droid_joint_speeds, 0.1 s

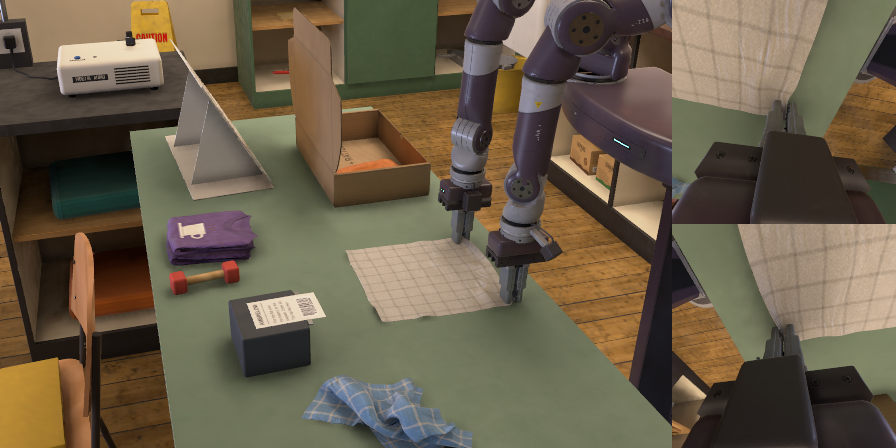R joints -14 34 57 84 -16 3 -60, 362 -116 13, 4 0 -100, 100 0 4, 7. L joints -15 34 57 85 -21 3 -54, 359 114 14, 3 1 -100, -100 -1 -3, 10. Torso joints 807. Base. Camera 974 1241 815, -22 -86 -47, -97 25 -1

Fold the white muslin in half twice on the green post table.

[0.02, 0.04, -0.10, 0.05, 0.03, 0.00, -0.05, 0.98, 0.00, 0.14, -0.26, 0.14, 0.10, 0.02, -0.10, 0.95, 0.000, 0.000, 0.000, 0.00]
